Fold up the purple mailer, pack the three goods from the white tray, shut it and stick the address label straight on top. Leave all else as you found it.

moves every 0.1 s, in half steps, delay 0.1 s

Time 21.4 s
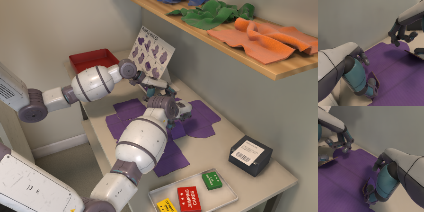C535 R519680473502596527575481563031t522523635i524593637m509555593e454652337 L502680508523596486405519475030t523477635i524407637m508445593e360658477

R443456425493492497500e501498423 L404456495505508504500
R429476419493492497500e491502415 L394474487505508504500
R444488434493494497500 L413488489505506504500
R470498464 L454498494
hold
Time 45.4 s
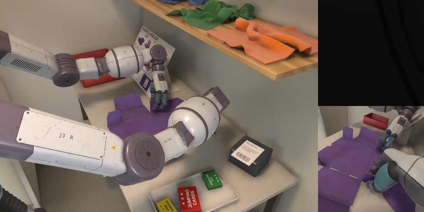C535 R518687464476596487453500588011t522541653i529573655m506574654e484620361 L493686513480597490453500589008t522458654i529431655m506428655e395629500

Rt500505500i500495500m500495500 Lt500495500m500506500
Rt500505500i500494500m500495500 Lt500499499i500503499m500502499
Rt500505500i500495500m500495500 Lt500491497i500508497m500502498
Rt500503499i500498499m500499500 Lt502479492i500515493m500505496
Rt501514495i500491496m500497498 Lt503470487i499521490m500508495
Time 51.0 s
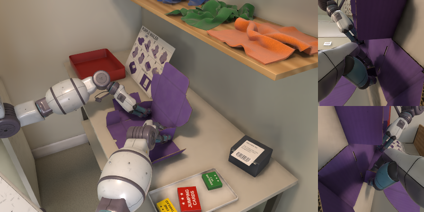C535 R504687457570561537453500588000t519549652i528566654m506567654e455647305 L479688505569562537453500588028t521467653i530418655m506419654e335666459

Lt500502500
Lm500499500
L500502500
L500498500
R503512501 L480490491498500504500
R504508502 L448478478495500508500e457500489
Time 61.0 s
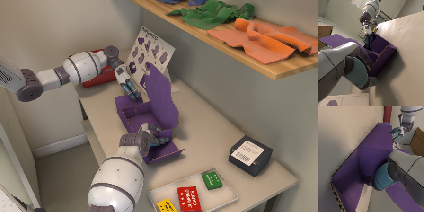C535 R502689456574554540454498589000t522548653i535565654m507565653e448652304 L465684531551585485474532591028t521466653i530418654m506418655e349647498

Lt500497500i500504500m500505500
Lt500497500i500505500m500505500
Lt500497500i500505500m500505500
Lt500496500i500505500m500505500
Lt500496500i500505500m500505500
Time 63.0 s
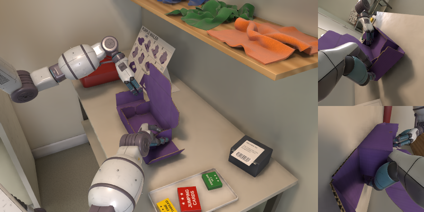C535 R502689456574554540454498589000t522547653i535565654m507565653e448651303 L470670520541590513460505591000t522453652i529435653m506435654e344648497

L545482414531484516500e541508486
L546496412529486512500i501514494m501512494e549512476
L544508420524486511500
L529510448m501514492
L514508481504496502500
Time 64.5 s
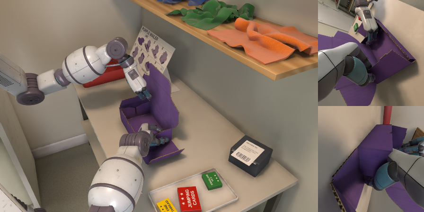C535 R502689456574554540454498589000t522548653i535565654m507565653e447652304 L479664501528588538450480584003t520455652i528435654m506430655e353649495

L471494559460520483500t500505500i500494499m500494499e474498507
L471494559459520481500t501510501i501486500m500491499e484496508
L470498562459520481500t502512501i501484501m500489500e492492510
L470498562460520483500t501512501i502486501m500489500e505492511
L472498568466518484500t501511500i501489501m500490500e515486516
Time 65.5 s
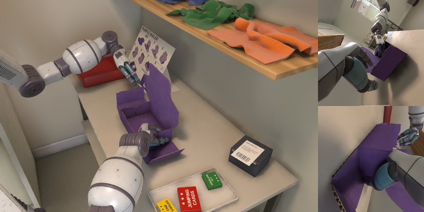C535 R502689457574554540454498589000t522548653i535565654m507565653e447652304 L466661531554580475480541589055t521480653i529405654m506405654e351643503

L486526545491506496500
L492516521
hold
L502502499
L503502501
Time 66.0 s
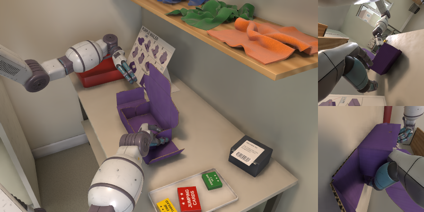C535 R502689457574554540454498589000t522548653i535565654m507565653e447652304 L462665540555577467485548586056t521480653i529404654m506404655e354639507

L503512501498500501500
L505550492493502497500
L511580476487504494500
L529568446480508491500
L544528424479512490500
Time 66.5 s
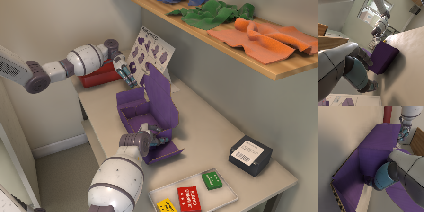C535 R502689457574554540454498589000t522547653i535565654m507565653e447652304 L463673537556574463487552584056t521480653i529404654m506404655e357641504

L548506419483510492500
L539506430487506494500
R500528496498498494500 L534504438494504494500
R500526496500498493500 L532502442501502494500i501500500
L529496446510498494500
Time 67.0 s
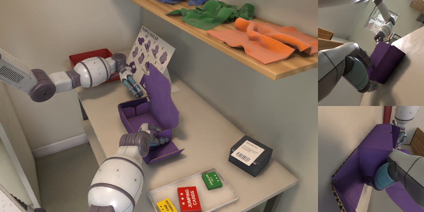C535 R502689457574554540454499589000t522547653i535565654m507565653e448651304 L472676519558564450496563577056t521480653i529404654m506404655e364646495

R501524494500500493500 L524496449518492495500
R502522496501500490500 L520496454525486498500
L514502455531484500500
Ri494483492 L507510455533482500500
L501514457531482500500
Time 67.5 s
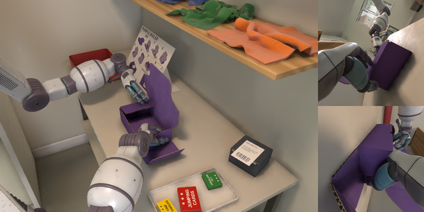C535 R502689456575553539454499589000t522548653i535565654m507565653e447652304 L478675507563570466492549587056t521480653i530404654m506404655e357653487

L499512472518488498500i500500501
hold
hold
Lt501499500
hold
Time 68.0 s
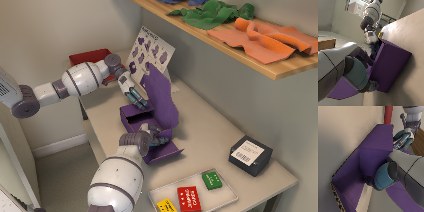C535 R502689456575554539454500589000t522548653i534565654m507565653e447652304 L478676502566573482485537592057t521481653i530403655m506404655e349657481

Li500501499
L500506500
hold
hold
hold
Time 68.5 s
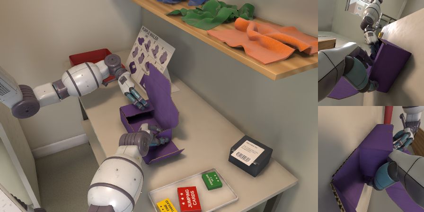C535 R502689456575554539454500589000t522548653i534565654m507565653e447652304 L478677502566573482485537592056t521481653i530404654m506404655e349657481

L502512496515488509500m500502500
L505520492530478517500m500505500
L504520491535474518500
L501516494532476513500t500501500i500499500m500505500
L502514499525480510500m500505500
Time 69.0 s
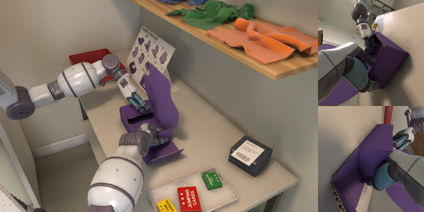C535 R502689456575554539454500589000t522548653i534565654m507565653e447652304 L478680501559580504469518594053t522480653i530404654m506408655e344658480

L501514502520484509500m499505500
L502512503514488507500m499505500
L500514504510492505500m500505500
L498512504509494504500m500505500
L498512504509494504500t500499500m500501500
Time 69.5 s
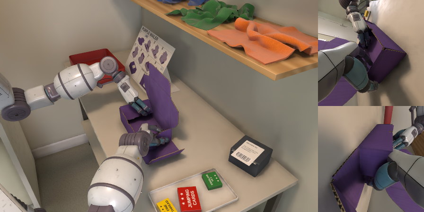C535 R502689456575554539454500589000t522548653i534565654m507565653e447652304 L478683502553582522458502591051t521481653i530403654m506415655e341659478

L499510506508492505500t500494500i500503500m500502499
L500506507508492505500t500493500i500504500
L500504507508494505500i500503500
L500504507
L496504509491506496500
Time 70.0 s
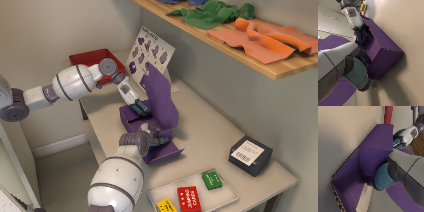C535 R502689456575554539454500589000t522548653i534565654m507565653e447652304 L477684503549582531454495588044t522474653i530405654m505415655e339659478

L496502512477516491500
L495500515474520488500
L499502513476518489500
L498502508486512493500t500497499i500504499m500505499
L500504504495504496500
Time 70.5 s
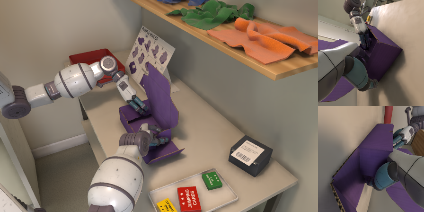C535 R502689456575554539454500589000t522548653i534565654m507566653e447652304 L476684505558581511465513593043t522474653i530405654m505416655e340658481

L503508501507498493500t500497500i500504500e493510481
L506514501516492485500t500498500i500503500m501504499
L506520501521490482500t500497500i500504500m501504499
L506520501523488480500t500496500i500504500m500505500
L506522501525488479500t500495500i500505500m500505500
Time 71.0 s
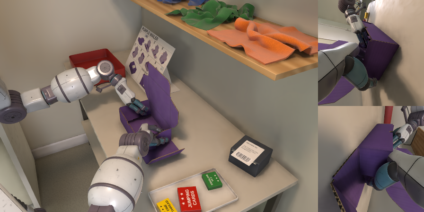C535 R502689456575554539454500589000t522548653i534565654m507566653e448652304 L477685505565573521463507592034t522469653i530410654m506420654e337660476

L506522501523488480500t500494499i500505499m500506499
L504524502518492484500t500494499i500506499m500507499
L500526504510496486500t500494499i500506500m500507499
L502528506505498490500t500495499i500505500
L500528507505498492500i500504499
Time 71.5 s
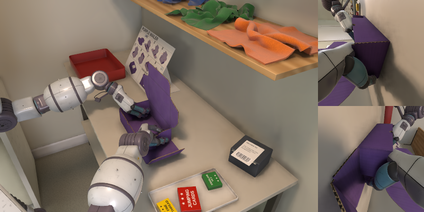C535 R502689456575554539454500589000t522548653i534565654m507566653e447652304 L478688505573558535457500590021t522461652i530416654m505424654e330663466

L500536507506500491500t501494499i500506499m501508499
L500540507506502487500m501507498
L502540506i500504500m501507499
Lt501494499i500503500m500506499
L502536506t501494499i500503500
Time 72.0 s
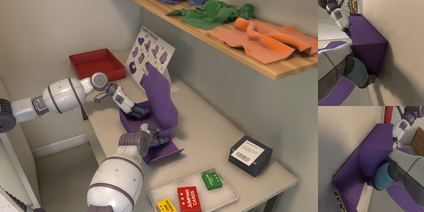C535 R502689456575554538455500589000t521548653i534565654m507566653e447652304 L478689506571558539455495589012t522459651i530423653m506429654e330664465

Lt501493498i500503499m500506498
Lt501492498i500503499m500506498
L502528506t502485496i500507498m500509497e490506478
L500516507t502483495i500507498
L500510507t502482494i500507498m501510496
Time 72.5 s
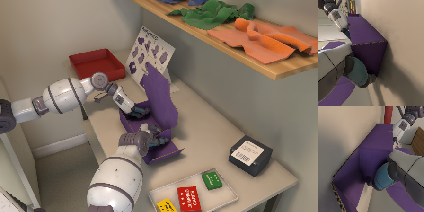C535 R502689456575554538455500589000t521548653i534565654m507566653e447652304 L478689506571558540455494589008t522457652i530427652m505430655e330664464

L500508507t502482494i500507498m501511496
L500508507t502481493i500507498m501511495
Lt502480493i500507498m501512495
L499512510t502478492i500508497m501513494
L499518510t502477492i499509497
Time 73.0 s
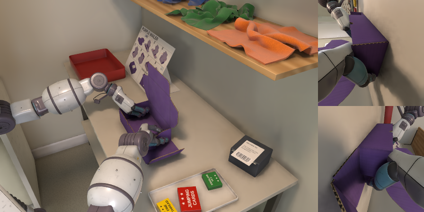C535 R502689456575554538454500589000t521548653i534565654m507566653e447652304 L478689506571558540453498588004t523456652i530431652m506431655e329664463

L500526507t502476491m500514494
L500532507t502475491i499510497
L500532507t502474490i500511496m501515494
hold
L501534509
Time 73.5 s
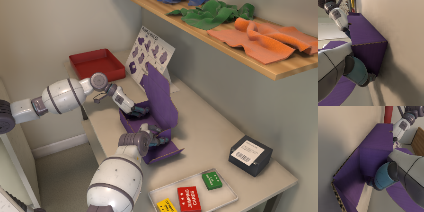C535 R502689456575554538455500589000t521548653i534565654m507566653e447652304 L478689506571557541454495589003t522455652i530431652m506432656e330664463

hold
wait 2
Lt501480493i500507497m500512494
L499536510t501485495i500503498m500510495
L500544507t500489497i500501500m500509496
L502550506t500491497i499500500m501508496
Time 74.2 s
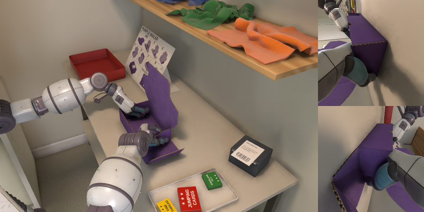C535 R502689456575554538455500589000t521548653i534565654m507566653e447652304 L478689506571557540454494589004t522456652i530431652m505432656e330664464

R504520500 L500552504t500492498i500499501m501507497
Lt500493498i500498500
L500550507t500493499i500498501m500506498
L500550507492504484500t500494499i500498501m500505498
hold
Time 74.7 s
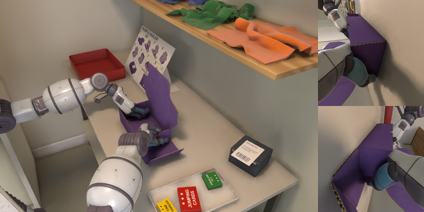C535 R501689456575554538455500589000t521548653i534565654m507566653e447652304 L478690506572557540456493589007t521458653i530429653m506434656e330664464

Lt501494498i500499500
hold
Rt502515495i497491496m500496498 L498540508t500497499m500502499
Rt500499500i500499500m500499500 L498530508t500500501m500499500
R506516498i500501500m500501500 L498518504488500489500
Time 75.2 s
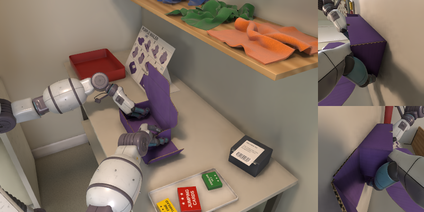C535 R501689456575554538455500589000t521547653i533565654m506566653e446652304 L478690506572557540456493590008t521459653i530427653m505433656e330664465

R506512498i501501500 L494508499486498500500t500501500i500499500e496502493
R507506500t500501500m500501500 L494496490485498510500i500498500m500501499e505498504
R504500500505496490500t500500499i500502500m500501500 L490484485491500520500t500502500m500501499e511494514
R501476497502498496500t500496500i501506500m500505500 L492480484489498531500t500505500i500494501m500496499e528490529
R488438496497500507500t500492499i499511500m500510500 L493488485485496543500t500508500i500491501m500490499e550484544
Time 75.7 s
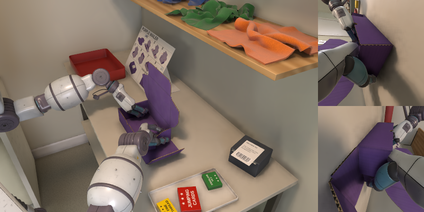C535 R502688456576552539454501589002t521545653i534567654m506568654e447652303 L476688504561570537452495588013t521461654i530425653m505431655e332664466

R485412491493502519500t500489500i498512500m500512501e534478497 L496498490483496551500t500511499i500488501m501487499e568480551
R490414480491502527500t500490500i497511500m500511501e547466492 L497504492481496552500t500510499i500487500m501485499e577476550
R502444466492498531500i497507500e558452475 L497508492481496552500t500510500i500488500m500486500e580476547
R519472452496492531500t500498500m499503500e564436452 L497506492483496551500i500491500m500489500e583474542
R532500442500488531500e562428437 L500506493483496551500t500503500i500496500e587472537
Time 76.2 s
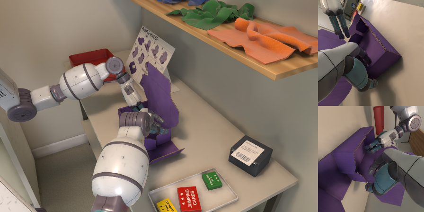C535 R500669451565567536454497589030t521532653i531583654m506583655e456646301 L474687501527593527454488588047t521476653i530407654m506411654e348659477

R537512439503488531500e555426437 L500508493483496551500i501500500
R536514444502488529500e547430444 L500508496486498542500i500502500
R533514448503488527500 L497514499492498524500i500502500
R532514449502490525500 L496518500
R530514447502490525500 L494520502
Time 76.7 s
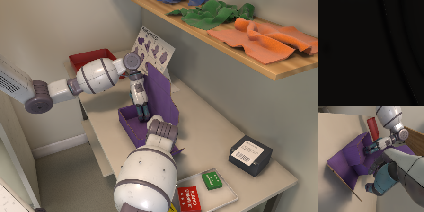C535 R507671438544579543448483584030t521533653i530584654m505584654e468629287 L473689500496598517457483588050t521477653i530407654m506407654e365653484

R533514448503488527500 L497516502
R536522449503488531500
R527540468503490527500
R507566503501494516500 L497516502
R489568524
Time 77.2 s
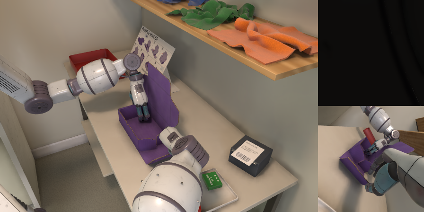C535 R513677427522585548446470578030t521533653i530584654m505584654e470623282 L473689500496599516456484588050t521477653i530408654m506407654e365653484

R491540520499500503500 Li501499501
hold
hold
Li501500501
hold
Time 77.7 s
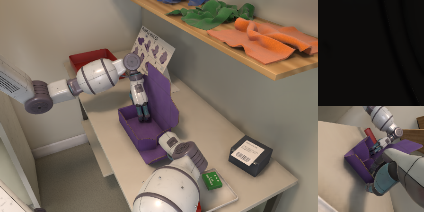C535 R512684430521585548446469578030t521533653i530584654m505584654e469628286 L473689500497599516456484588050t521477653i530408654m506407654e365653484

hold
R499504503 Li501498501
hold
hold
hold
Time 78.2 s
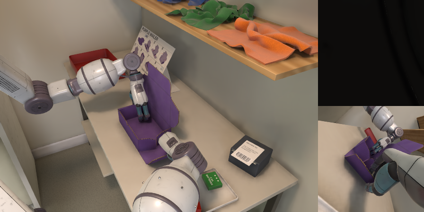C535 R512684430521585548446469578030t521533653i530584654m505584654e469628286 L473689500497599516456484588049t521477653i530408655m506407654e365653484

Rt500502500i500499500m500498500
Rt500505500i500496500m500495500 Li501498501
hold
Rt500504500i500496500m500495500 Li501497501
Rt500503500i500496500m500495500
Rt500503500i500496500m500495500
Rt500503500i500496500m500495500
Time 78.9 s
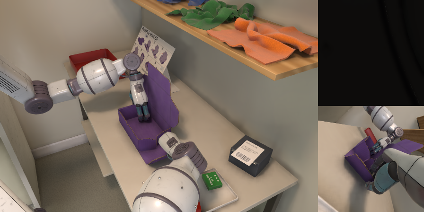C535 R512684430521585548446469578019t521538653i530578654m506577655e469628286 L473689500497599516456485588049t521477653i530408655m506407654e365653484

Rt500504500i500496500m500495500
Ri500496500m500495500
Rt500504500i500496500m500495500
Rt500504500i500495500m500495500 Li501496500
Rt500504500i500495500m500496500
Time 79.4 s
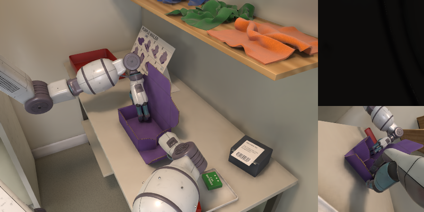C535 R512684430521585548446469578006t522543653i530572654m506569655e469628286 L473689500497599516456485588050t521477653i530408655m506407654e365653484

Rt500504500i500495500
Rt500504499i499497499m500498499
Rt501516494i499490495m501495497
Rt503526489i499484492m501492495
R499500503497500499500t503527488i499482492m501491495
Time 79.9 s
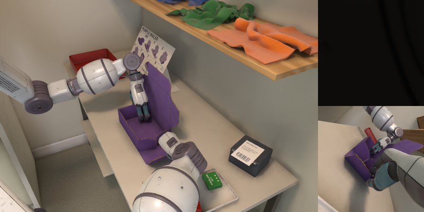C535 R512684430521585548446469578000t522547653i530569655m506564654e469628286 L473689500497599516456484588050t521477653i530407654m506407654e365653484

R498482511492502495500i499481492e523478502
R495462522483504492500 Li501497501
R490448533479506490500t503526489
R484450539476510489500
R475450547475512487500
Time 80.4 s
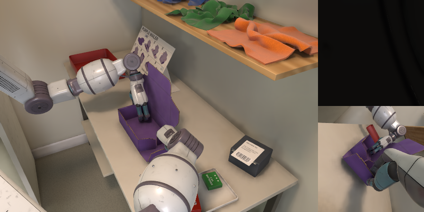C535 R511678433526588540447478582000t522549652i529567654m506565654e475623288 L473689500497599516456484588050t521477653i530407654m506407654e365653484

R470448557473514487500
R463454569470516486500i500484493m501488494
R461462580469518484500
R458474583471516485500 Li501495502
R462484581471516485500 Li501494502
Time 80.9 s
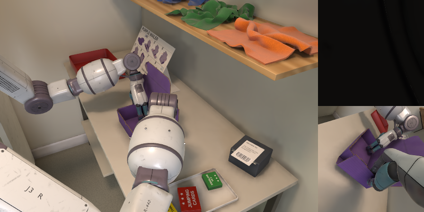C535 R504668446540591514456505590000t521549652i528565653m507568655e483621306 L473690500496599516456484588049t521477653i530409654m506407654e365653484

R461498577475514487500i501487494m500484492
R464508573479512490500
R476510548
hold
Rt507527489i499490496
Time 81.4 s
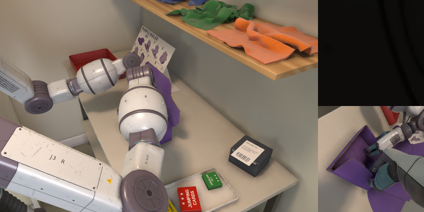C535 R496666463550586492467527591000t519547652i530563653m507569656e485623333 L473689500497599516456484588049t521477653i530408655m506407654e365653484

Li501493500
hold
hold
R504500500t504514496i500495498m500491496 Li501492501
R511496491502500503500t500501500i501500500m500499500
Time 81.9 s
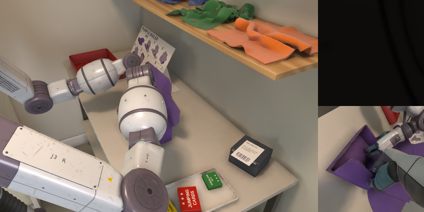C535 R496665462550586493467527591000t519547652i529563653m506569656e486623333 L473690500496599516456484588049t521477653i530408654m506407654e365653484

R518492472515494509500t500499500i500501500m500501500
R525494453530484517500
R531494437539478520500t500500499i499501499m500501499 Li501493501
R532492435541478524500i500501500m500501500
R531494437541478524500t500496500i500505500m500505500
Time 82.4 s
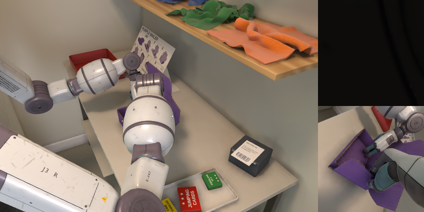C535 R500663455542590511458509590003t519545653i529565653m506570656e485622316 L473689501496599516456484588050t521477653i530407654m506407654e365653484

R529496441540480522500t501491500i501512501m500509499
R529500446536482520500t502488500i501515501m500510498 Li501492502
R532498446532484517500t502489500i501514501m500510499
R545500433531484516500t501489501i500512501m500510500
R556506417527486513500t501489501i500511501m500511500 Li501492501
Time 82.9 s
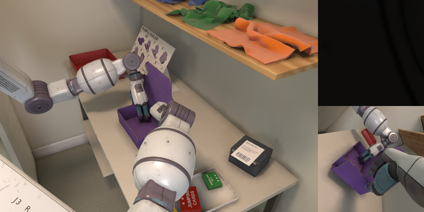C535 R506661442522587544445474579028t521533653i530581654m506582654e479620292 L473689501497599516456484588050t521477653i530408655m506407654e365653484

R565522404526488514500t500489500i500511500m500511500
R559536410525488513500t500493500
R538532440517492508500e473522484 Li501491501
R515516476
hold
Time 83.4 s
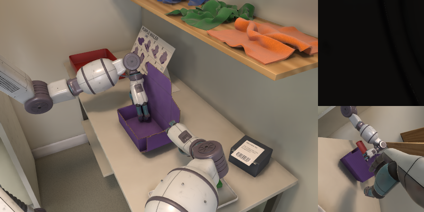C535 R517665423508577563441452565055t521520653i530595654m506596655e469625282 L473689500496599516456484588049t521477653i530408655m506407654e365653484

hold
hold
Li501491501
hold
R504504500
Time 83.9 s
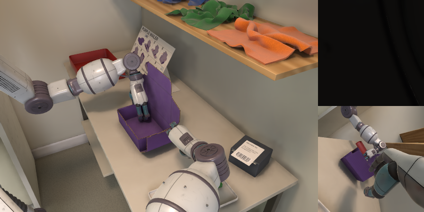C535 R518665422508577564441452565056t521519653i530596654m506596655e469625282 L473689501496599516456484588050t521477653i530408655m506407654e365654484

hold
hold
hold
R507532507502496503500
R512560519506492506500
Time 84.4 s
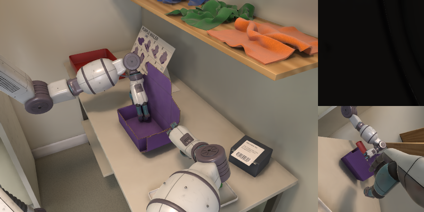C535 R518666422508577564441452565056t521519653i530596654m506596655e469625282 L473689501496599516456484588050t521477653i530407655m506407654e365654484

R504568536512488507500 Li501490500
R495546551513490506500
R480522562514490507500e496532564
R469506567514492507500e497526559
R467502564512494507500e494522554
